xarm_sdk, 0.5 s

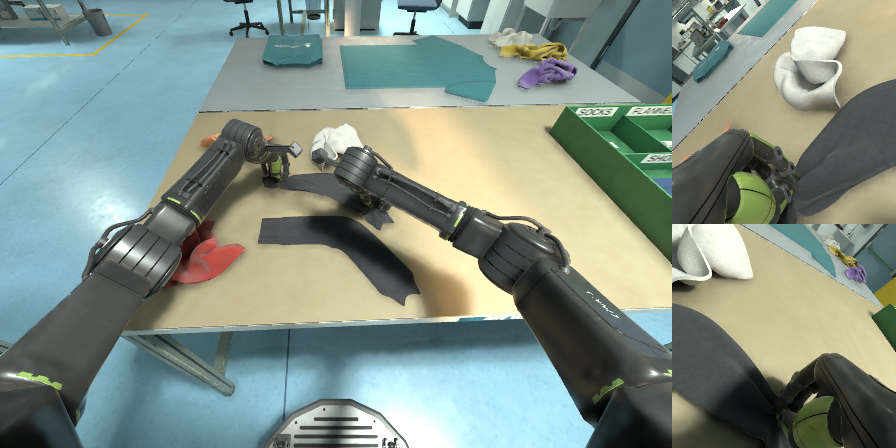R 596 -86 815, 1 -1 -100, 81 -59 1, 0, tips 14 51 119, 20 58 124, 4 56 124, -12 53 122, -28 56 110. L 698 157 815, 2 0 -100, -99 17 -2, 0, tips 16 -50 120, 26 -56 124, 3 -57 124, -12 -52 122, -27 -54 110. Base. Head 0 50. Camera 99 1 1333, 64 0 -77, 0 -100 0
right.set_servo_cartesian([595.7, -86.1, 814.5, 179.1, 0.1, 54.2])
right.set_gripper_position(0)
right.move_thumb(14.5, 50.7, 118.9)
right.move_index(19.6, 57.7, 124.5)
right.move_middle(4.1, 55.7, 123.9)
right.move_ring(-12.3, 52.8, 121.6)
right.move_little(-28.1, 55.5, 109.6)
left.set_servo_cartesian([697.7, 156.5, 814.7, -179.1, 0.4, -99.7])
left.set_gripper_position(0)
left.move_thumb(15.8, -50.3, 119.6)
left.move_index(26.5, -55.5, 124.5)
left.move_middle(3.0, -56.8, 124.3)
left.move_ring(-12.4, -52.0, 121.9)
left.move_little(-27.4, -53.9, 109.6)
base.move(0.0, 0.0, 0.0)
head.move(0.1, 50.0)

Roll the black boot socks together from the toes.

right.set_servo_cartesian([588.2, -87.5, 849.7, 179.5, 0.4, 54.1])
right.move_thumb(19.2, 70.7, 106.9)
right.move_index(19.5, 38.8, 116.5)
right.move_middle(4.8, 48.2, 120.5)
right.move_ring(-12.3, 53.3, 121.6)
right.move_little(-27.5, 55.0, 109.6)
left.set_servo_cartesian([690.2, 156.5, 848.6, -179.6, 0.5, -99.7])
left.move_thumb(19.9, -71.5, 106.1)
left.move_index(20.3, -38.8, 116.7)
left.move_middle(4.2, -47.1, 120.2)
left.move_ring(-12.4, -51.9, 121.9)
left.move_little(-27.3, -53.8, 109.6)
